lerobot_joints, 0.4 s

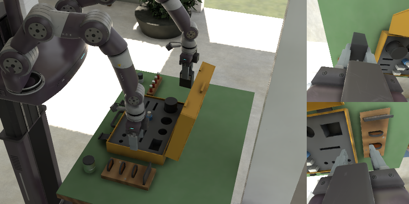R joints -13 39 43 82 0 16 12, 426 -105 128, 0 0 -100, 0 -100 0, 60. L joints 19 66 4 77 0 33 -27, 521 351 142, 0 0 -100, -15 -99 0, 38. Torso joints 978. Base. Camera 773 -1083 1177, -21 74 -64, 96 28 0
{"right_j1.pos": -12.6, "right_j2.pos": 38.9, "right_j3.pos": 43.1, "right_j4.pos": 81.7, "right_j5.pos": 0.0, "right_j6.pos": 16.1, "right_j7.pos": 12.5, "right_grip.pos": 64, "left_j1.pos": 19.2, "left_j2.pos": 66.5, "left_j3.pos": 3.8, "left_j4.pos": 76.6, "left_j5.pos": -0.2, "left_j6.pos": 32.8, "left_j7.pos": -27.5, "left_grip.pos": 40, "t1.pos": 977.6, "forward.pos": 0.0, "left.pos": 0.0, "turn_left.pos": 0.0}

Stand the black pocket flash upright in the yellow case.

{"right_j1.pos": -9.7, "right_j2.pos": 30.3, "right_j3.pos": 53.5, "right_j4.pos": 95.4, "right_j5.pos": -0.7, "right_j6.pos": 0.6, "right_j7.pos": 11.7, "right_grip.pos": 64, "left_j1.pos": 8.2, "left_j2.pos": 54.0, "left_j3.pos": 7.5, "left_j4.pos": 89.8, "left_j5.pos": -0.2, "left_j6.pos": 28.8, "left_j7.pos": -31.1, "left_grip.pos": 31, "t1.pos": 977.4, "forward.pos": 0.0, "left.pos": -0.1, "turn_left.pos": 0.0}
